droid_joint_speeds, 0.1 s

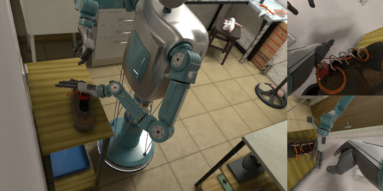R joints 71 31 -60 123 68 -71 -31, 415 -10 307, 55 10 -83, -24 97 -5, 28, tips 15 17 124, 15 76 126, 6 43 74. L joints 25 35 -65 120 -22 -52 62, 433 47 110, 48 -20 -86, -78 36 -51, 30, tips 56 -104 74, 27 -143 97, 4 -153 102. Torso joints 407. Base. Camera 604 781 1010, -42 -54 -73, -89 38 23

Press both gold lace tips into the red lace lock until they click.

[0.00, 0.00, 0.00, -0.02, 0.01, 0.01, -0.02, 0.71, 0.000, 0.000, 0.000, 0.000, 0.000, 0.000, 0.000, 0.000, 0.000, -0.01, -0.03, 0.00, -0.06, -0.03, 0.03, 0.01, 0.69, 0.000, 0.000, 0.000, 0.000, 0.000, 0.000, 0.000, 0.000, 0.000, -0.001, 0.000, 0.000, 0.00]
